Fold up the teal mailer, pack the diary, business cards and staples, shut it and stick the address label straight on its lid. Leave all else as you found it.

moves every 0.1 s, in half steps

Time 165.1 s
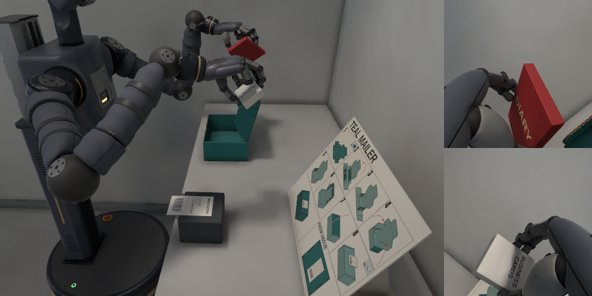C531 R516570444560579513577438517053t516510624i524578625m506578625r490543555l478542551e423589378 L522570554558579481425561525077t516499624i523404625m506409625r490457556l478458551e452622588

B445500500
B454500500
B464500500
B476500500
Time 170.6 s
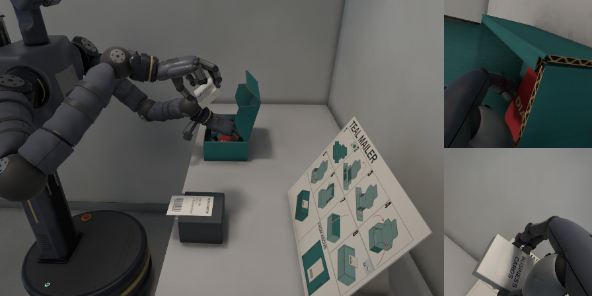C531 R489570446560579513577438517053t515510624i524578625m506577625r490543555l478542551e399589380 L504649522520583553406502534082t514501624i523401625m506407626r490457556l478458551e423635562

Lt500509499i500493499m500489500r500501502l500501501
Li500495500r500502506l501502505
Lr500502504l500501504
Lr500503504l500501503
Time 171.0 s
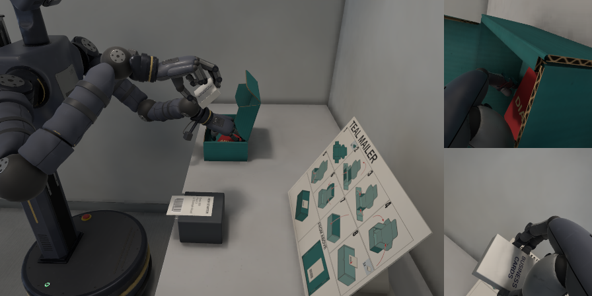C531 R489570446560579513577438517053t515510624i524578625m506577625r490543555l478542551e399589380 L504650522520583553406502534096t514510623i523395624m506396626r490459560l478460555e423635562

Lr500502504l500500502
Lt501500500i500501500
Ll501500502
Lr500500502
Ll500500502
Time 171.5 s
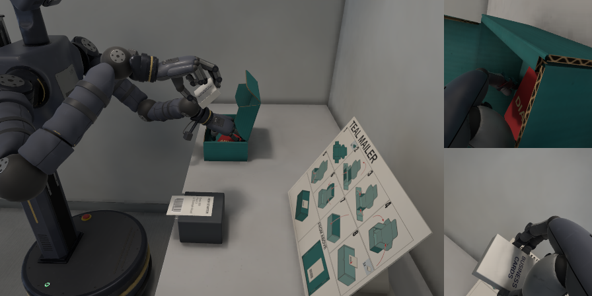C531 R489570446560579513577438517053t515510625i524578625m506577625r490543555l478542551e399589380 L504649522520583553406502534096t515510623i523396625m506396626r490461565l478460558e423635562

Lr500499501l500500502
Lr500499501
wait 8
L498476501499500503500
R499500503 L496444502500500504500
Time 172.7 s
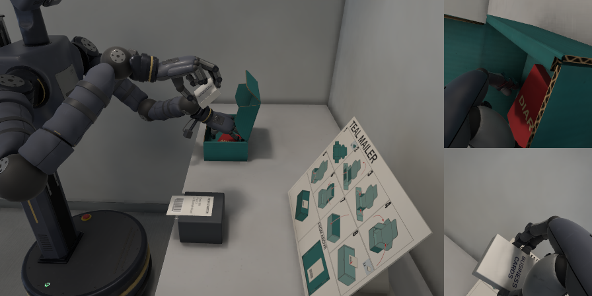C531 R489570446560579513577438517053t515510624i524578625m506577625r490543555l478542551e399589380 L504646522519583553406500534096t515510623i523396625m506396626r490460566l479460559e423634562

R504520531499500507500 L490414503
R509548573495500518500 L481396502498502501500
R516564601494498523500 L471386510490510498500e525472510
R517568608494498525500 L464384518480518496500e528464549
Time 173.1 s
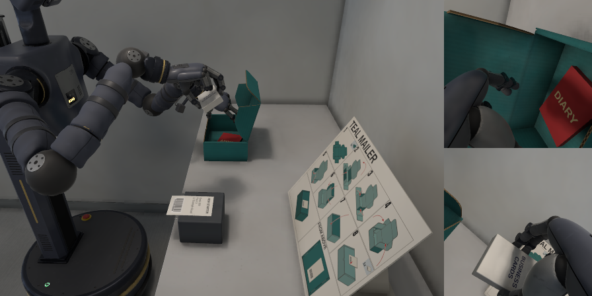C531 R491581462549586511584450519053t515510624i524578625m506577625r490543555l478542551e410592388 L499623523523585547408503539096t515510623i523396625m506396626r490460566l479460559e429628562

R514568607494500525500 L457384526472526493500e531452587
R513568605494500525500 L452384530465532492500e521456592
R515568604494498525500 L449386532461536492500e506474566
R515568604494498525500 L449386532459536493500
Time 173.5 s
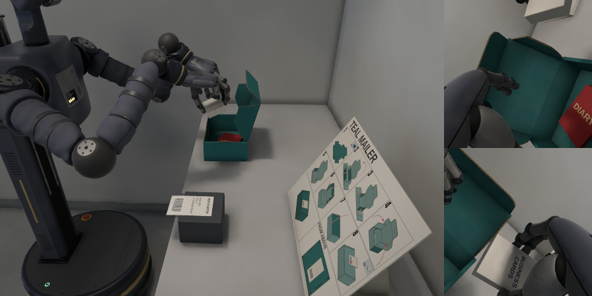C531 R493597484532595507592468522053t515510624i524578625m506577625r490543555l478542551e426595406 L489598528536592516420521557096t515510623i523396625m506396626r490460566l479460559e433620579

R517568603494500525500 L445396533458538492500
R517568603494500523500 L442410537453542490500
R515568604494498523500e536504596 L440430541451546491500
R515570604496498524500e529504601 L441446542451546491500
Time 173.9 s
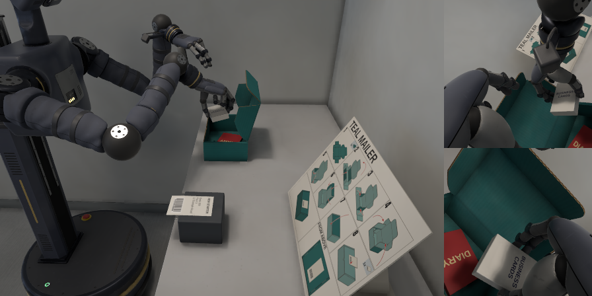C531 R496611504515599503596484523053t515510624i524578625m506577625r490543555l478542551e436596427 L478582533542588478440544567096t515510623i523396625m506396626r490460566l479460559e429623585

R519570598495500522500e520508601 L441456540450546489500
R521574588496500520500e513506596 L445464538451546491500
R527576560498498514500 L462476527463532493500
R532578524 L484490512
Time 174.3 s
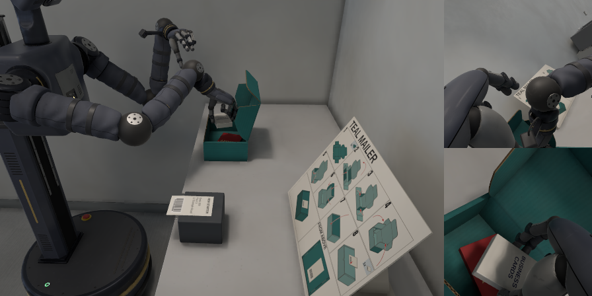C531 R501629523499600500597501524053t515510624i524578625m506577625r490543555l478542551e439598447 L467573540535571439466571562096t515510623i523396625m506396626r490460566l479460559e423631583

R525582501
R511582495
R501568497
R499550498
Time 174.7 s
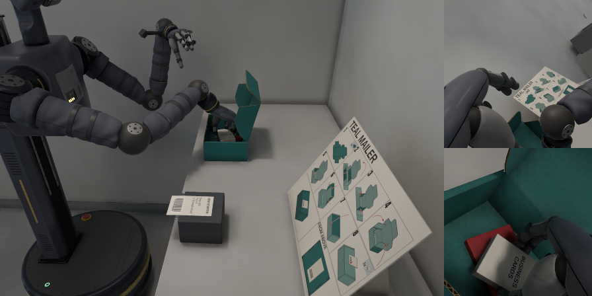C531 R503645523500600500597500524053t515510624i524578625m506577625r490543555l478542551e436606449 L467573540535571439465571562096t515510623i523396625m506396626r490460566l479460559e422631583

R502526499
hold
R500500500
R500502500
Rt499517498i499493499m500490497
Rt500508500i500497500m500495499 L500500500500502500500
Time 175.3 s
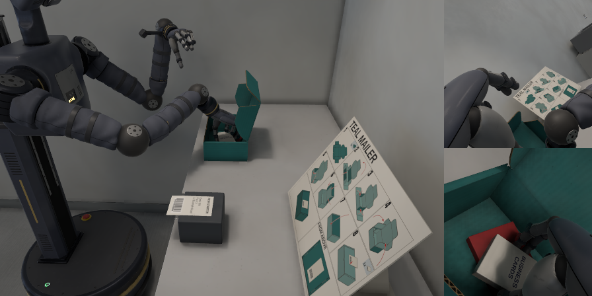C531 R503647523500600500597500524053t515510624i524578625m506577625r490543555l478542551e435607449 L467573540535571439465571562096t515510623i523396625m506396626r490460566l479460559e422631583

Rt500499500i500501500m500501500
Rt500498500i500502500m500502500
Rt500498500i500503500m500503500
Rt500497500i500504500m500504500
Rt500492500i500512500m500512500r500499503l500499501
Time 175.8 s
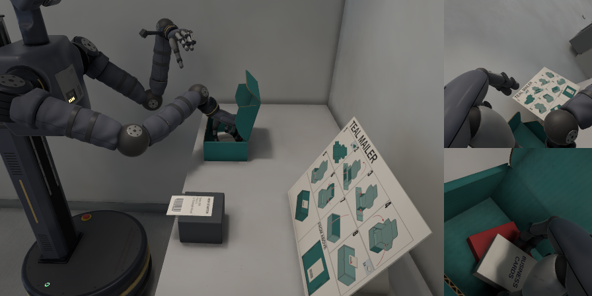C531 R503647523500600500597500524059t515507624i524581625m506581625r490543555l478542551e435608449 L467573540534571438466571562096t515510623i523396625m506396626r490460566l479460559e422631583

Rt500495500l500500503
Rt500498500i500507500m500510500r500498507l500499504
Ri500501500m500506500r500499504l501498506
Rt500501500
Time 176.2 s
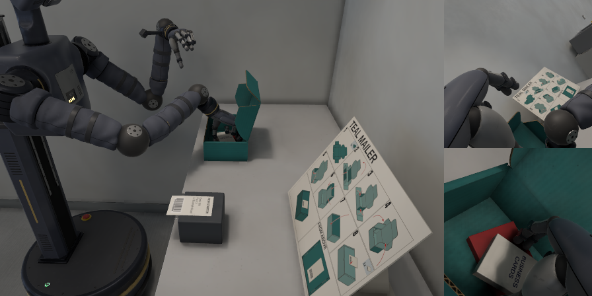C531 R503647523500600500597500524075t515502625i524591626m506593625r490540562l478540555e435608449 L467573540534571438466571562096t515510623i523396625m506396626r490460566l479460559e422631583

Rr500500502
R500498500m501500500l500500502
R497472499m501499500r500500502
R496434500m500498500r500500502e513466496
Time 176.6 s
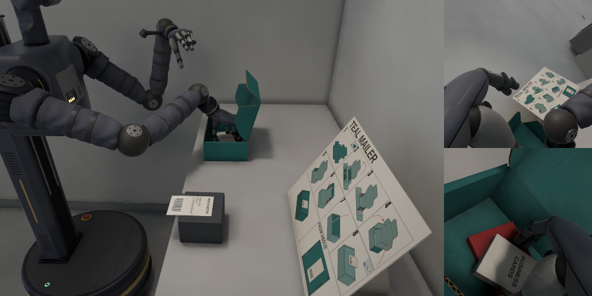C531 R503645523500600500597500524075t515503625i524591626m507594625r490540564l478539559e436607449 L467573540534571438466571562096t515510623i523396625m506396626r490460566l479460559e422631583

R479406502500504500500m500497500r500500502e516456492
R456396501500508500500
R431418482502520499500
R415452454505534496500r500500501
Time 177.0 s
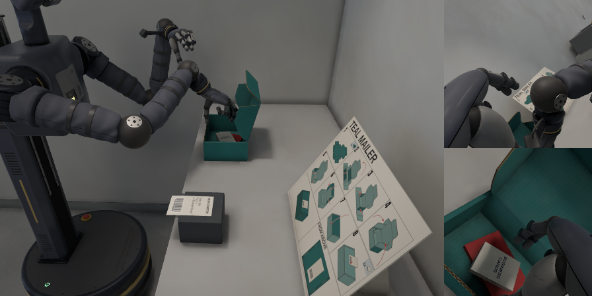C531 R494625522501600501599499517073t515503625i524591626m507591625r490540565l478539559e438600445 L467573540534571438466571562096t515510623i523396625m506396626r490460566l479460559e422631583

R430480416506542495500
R463494382506542495500e478520413
R483502366507540496500e470516401
R488504361507540496500
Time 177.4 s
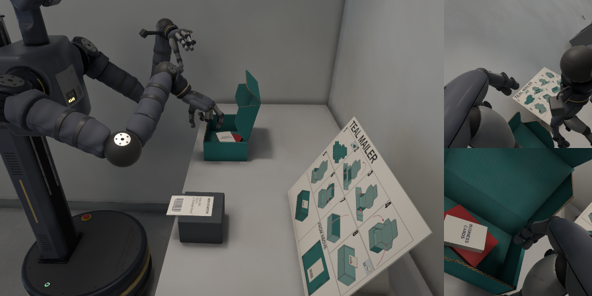C531 R484623500507600506599494487073t515503625i524591626m507591625r490540566l478539559e433604428 L467573540534571438466571562096t515510623i523396625m506396626r490460566l479460559e422631583

R490502360505540496500
R492502361505540496500
R501502361505540497500e450504415
R509504362505540496500e448496421
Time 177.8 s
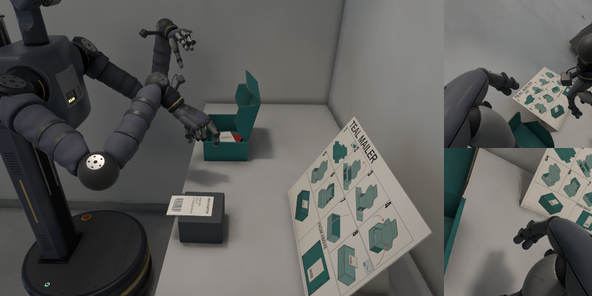C531 R484623470512599508590492458073t515503625i524591626m507591625r490540566l478539559e423607408 L467573540534571438466571562096t515510623i523396625m506396626r490460566l479460559e422631583

R514504364505538496500e446498431
R519502366506538495500e448494439
R522502367506540495500e451492446
R522504367505540496500e455492453
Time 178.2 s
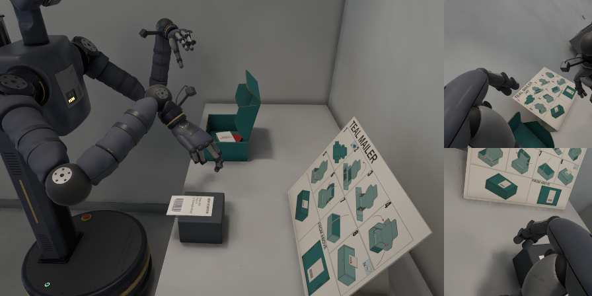C531 R488623440519598508574492433073t515503625i524591626m507591625r490540566l478539559e412605394 L467573540534571438466571562096t515510623i523396625m506396626r490460566l479460559e422631583

R522504367505538496500e458490460
R520502368505538493500e464488467
R520502368505538493500e468488471
R520502368505538496500e480490481
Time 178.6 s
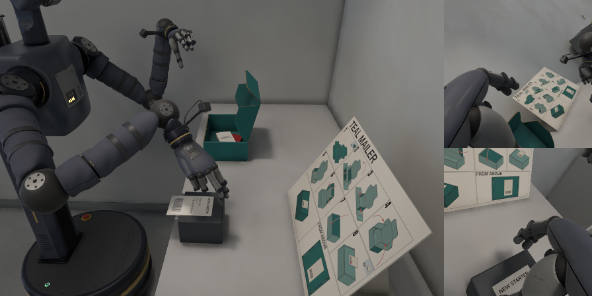C531 R493624411525597506551493414073t515503625i524591626m507591625r490540566l478539559e403603386 L467573540534571438466571562096t515510623i523396625m506396626r490460566l479460559e422631583

R521502370505540496500e487490486
R521504370505540493500e494490492 L500500500
R523502369505538493500e501490497
R522502367505538493500e510488502
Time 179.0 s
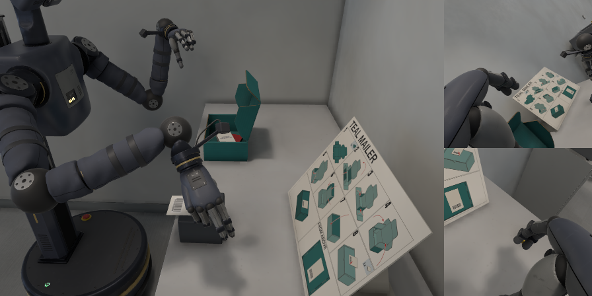C531 R498625382529596503524496403073t515503625i524591626m507591625r490540566l478539559e402601384 L467573540534571438466571562096t515510623i523396625m506396626r490460566l479460559e422631583

R523502369504538494500e522486509
R522502371505538496500e536482518
R520522390505534496500
R515548417502526495500
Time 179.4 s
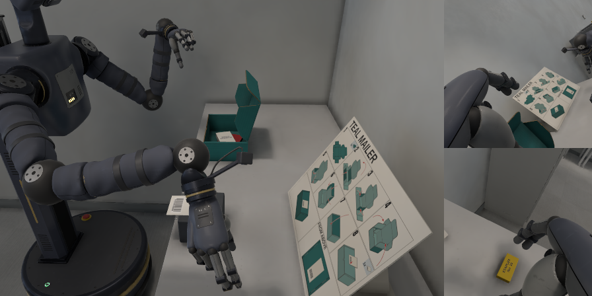C531 R503627354533594499496500400073t515503625i524591626m507591625r490540566l478539559e408597388 L467573539534571438466571562096t515510623i523396625m506396626r490460566l479460559e422631583

R509546454501514497500
R504520485
R502502499
R502498504497500499500
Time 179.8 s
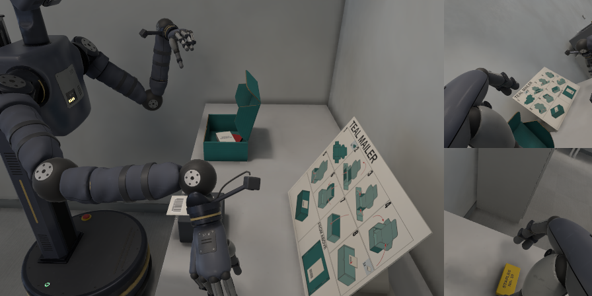C531 R504633348534594497490501401073t515503625i524591626m507591625r490540566l478539559e411598390 L467573539534571438466571562096t515510623i523396625m506396626r490460566l479460559e422631583

hold
R501502502t500501500i500499500m500499500
R496520497500498500500t500503500m500498500
R490548494500496500500t500501500i499500500m500499500
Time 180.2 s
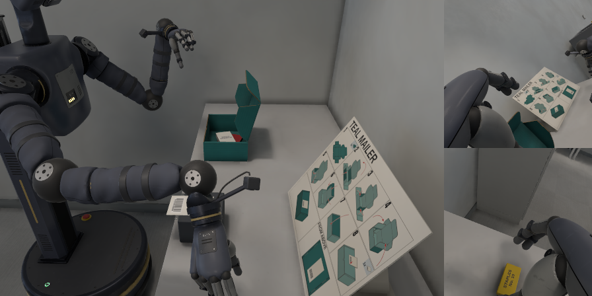C531 R504633348534594496490500401073t515503625i524591626m507591625r490540566l478539559e410599390 L467573539534571438466571562096t515510623i523396625m506396626r490460566l479460559e422631583

R489564492i500499500
R494566496500498500500
R497556499
R500542500
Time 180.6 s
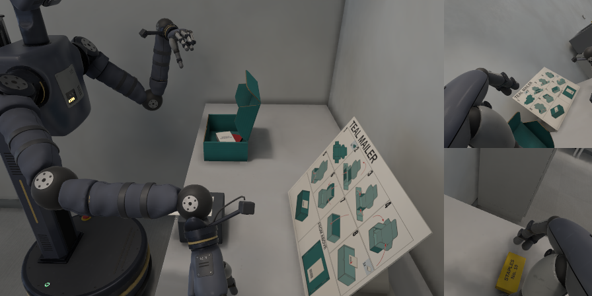C531 R502648346534594497492500400071t515504625i524590626m507590625r490540566l478539559e408604391 L467573539534571438466571562096t515510623i523396625m506396626r490460566l479460559e422631583

R501524502
hold
R500502500
hold
Rt500501500i500499500m499498501
Rt500504500i500496500m499495501
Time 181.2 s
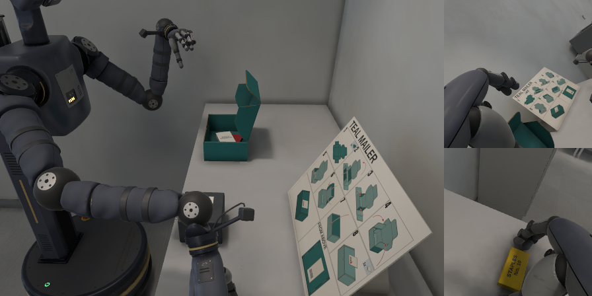C531 R502651347534594497492500400071t515504625i524589626m507590625r490540566l478539559e409605391 L467573540534571438466571562096t515510623i523396625m506396626r490460566l479460559e422631583

Ri500496500
Rt500504500i500496500m500495500
Rt500504500i500496500m500495500
Rt500504500i500495500m500495500
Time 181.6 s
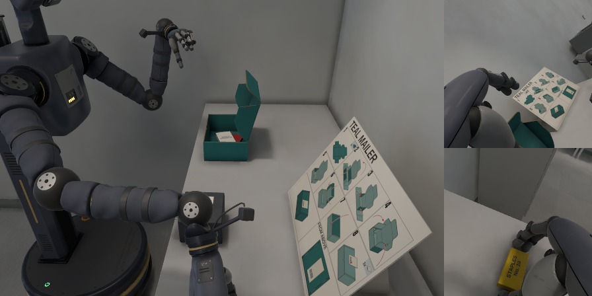C531 R502651346534594497492499400063t515508625i524585626m507586625r490540566l478539559e409605391 L466573540534571438466571562096t515510623i523396625m506396626r490460566l479460559e422631583

Rt500504500i500496500m500495500
Rt500504500i500495500m499495500
Rt500504500i500495500m499495500
Rt500499500i500499500m499495500
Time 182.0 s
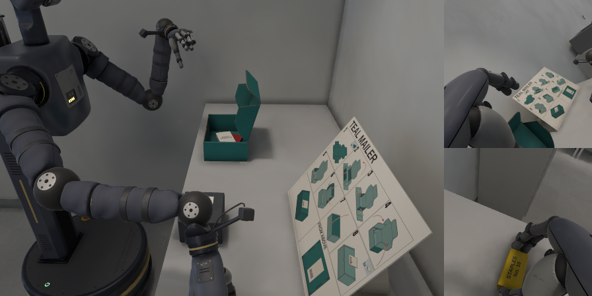C531 R502651346534594497492499400053t515512625i524579626m507582625r490540566l478539559e409605391 L467573540534571438466571562096t515510623i523396625m506396626r490460566l479460559e422631583

Rm500495500
Rm500495500
Rt500501500i500499500m500499500
Rt500509499i499496499m500497499r500500499
Rt500516498i499493499m499495499r500500497l501500497
Rt501519498i499491499m499492499
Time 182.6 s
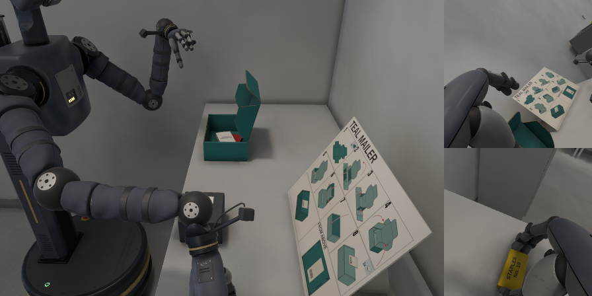C531 R502651346534594497492500400051t515513624i523578625m507579625r490540565l479539559e409605391 L467573540534571438466571562096t515510623i523396625m506396626r490460566l479460559e422631583

Rt501517498m499492498r500500497
Rt501517498i499489499m500490498r500500497l500500498
Rl500500498
Rr500500497l500501498
hold
R500500500r499500497l500501498
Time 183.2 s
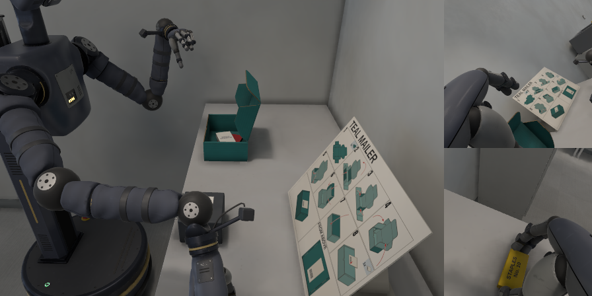C531 R502651346534594497492500400049t515514624i523578626m507578625r491540560l479540554e409605391 L467573540534571438466571562096t515510623i523396625m506396626r490460566l479460559e422631583

R500476500
R500442500
R499410503t501518497i500491498r500501498l500501498e494466483
R497394512500496500500e495462480
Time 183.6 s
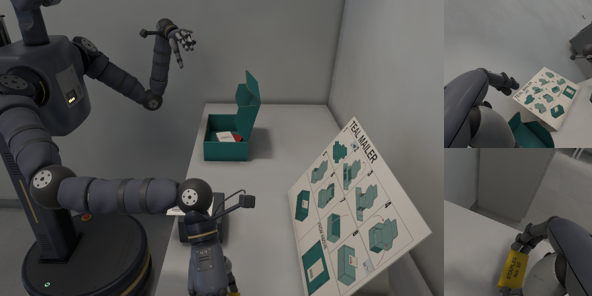C531 R502640347534594497492500400049t515513624i524577625m507578625r490540558l478541552e408601389 L467573539534571438466571562096t515510623i523396625m506396626r490460566l479460559e422631583

R493408546500486500500e480476477
R487440588500474500500i499491499r500502499e464496473
R481472616500466500500e458508474
R481488630501462502500
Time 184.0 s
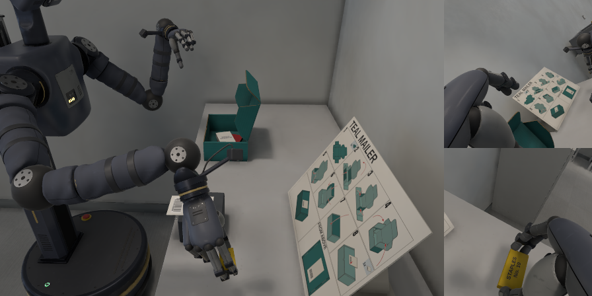C531 R500626364535594502509499400049t515513624i524577625m507578625r490542556l478542551e402599384 L467573539534571438466571562096t515510623i523396625m506396626r490460566l479460559e422631583

R481496634503460501500
R481498634503458501500
R481498634500458500500
R482498636500460500500e499508503
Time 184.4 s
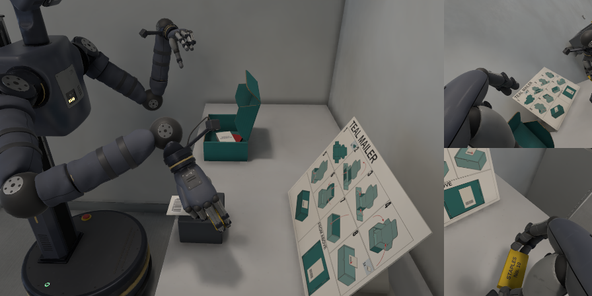C531 R495624393532594512538499408049t515513624i524577625m507578625r490543556l478542551e397602382 L467573539534571438466571562096t515510623i523396625m506396626r490460566l479460559e423631583

R482498636503460501500e508508507
R482498636503460501500e516512514
R482498636503458501500e523514520
R483496633501458502500t502518498e530514525
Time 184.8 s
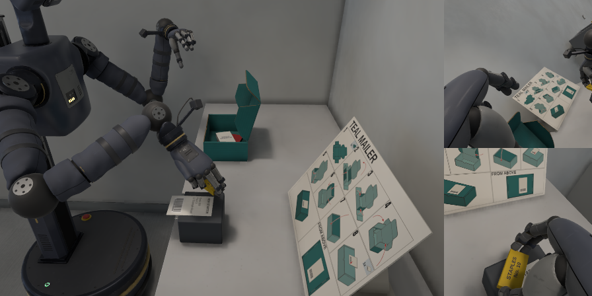C531 R491624419527594520561500420049t515513624i524577625m507578625r490543556l478542551e400605385 L467573539534571438466571562096t515510623i523396625m506396626r490460566l479460559e423631583

R483496633500460500500e535516532
R483496633502460499500e538516537
R483496633502460499500e543514542
R483496633500460500500e549512550
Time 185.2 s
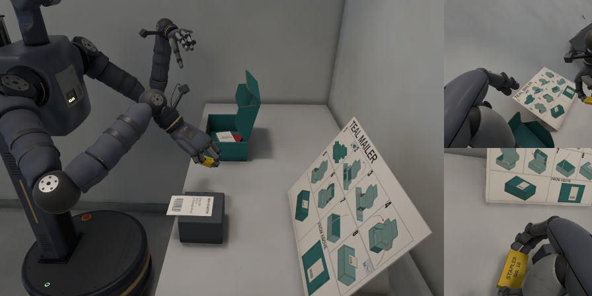C531 R486623452519594529584500446049t516513624i524577625m507578625r490543556l478542551e409608393 L467573539534571438466571562096t515510623i523396625m506396626r490460566l479460559e422631583

R488496635500460500500e552512557
R494498634501460502500e553510563
R499498634501462502500e554504569
R503498634502462499500
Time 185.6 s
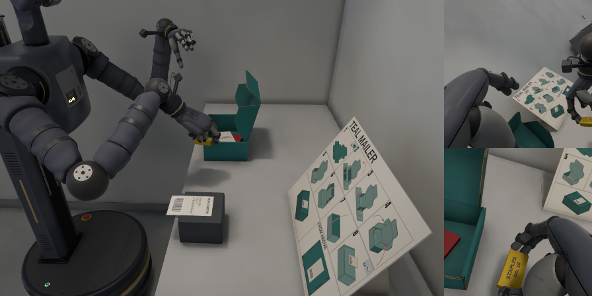C531 R484623478510594532595500469049t516513624i524577625m507578625r490543556l478542551e421610407 L467573539534571438466571562096t515510623i523396625m506396626r490460566l479460559e423631583

R506498635502460499500
R506500635500460500500
R517500632502458499500
R532502625502456499500
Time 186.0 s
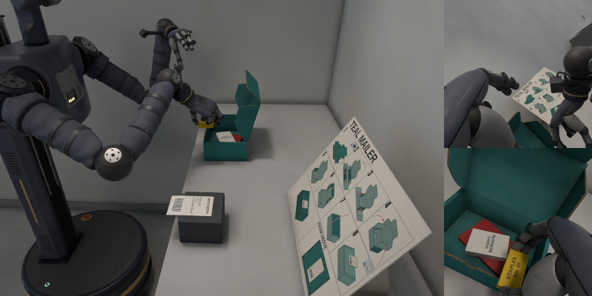C531 R486623511498594534600500504049t516513624i524577625m507578625r490543556l478542551e430609426 L467573540534571438466571562096t515510623i523396625m506396626r490460566l479460559e422631583

R559514585502462499500
R586532534502470499500e518482542
R579556502502482499500
R550576493
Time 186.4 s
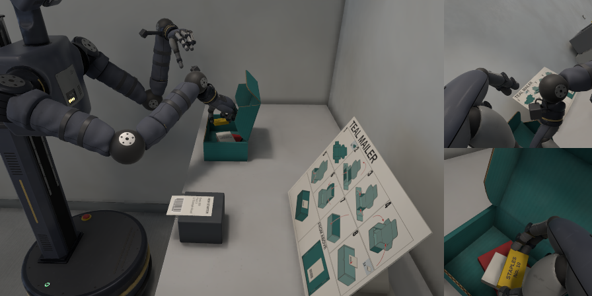C531 R500629523490594533596501527049t516513624i524577625m507578625r490543556l478542551e435606438 L467573540534571438466571562096t515510623i523396625m506396626r490460566l479460559e423631583

R522576494
R506558495
R502534495
hold
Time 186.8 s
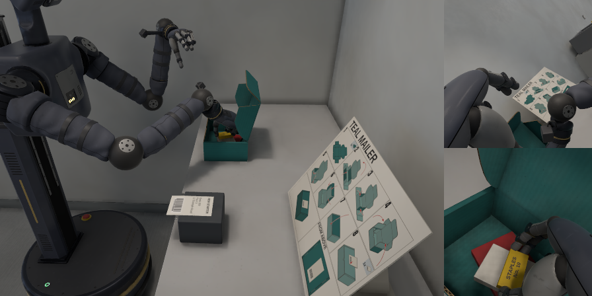C531 R503642522490594533596500527049t516513624i524577625m507578625r490543556l478542551e433612439 L467573540534571438466571562096t515510623i523396625m506396626r490460566l479460559e423631583

hold
hold
R500500500
hold
Rt501512498i500494499m499494499 L511500495503492505500t500490501i500509501m500505500
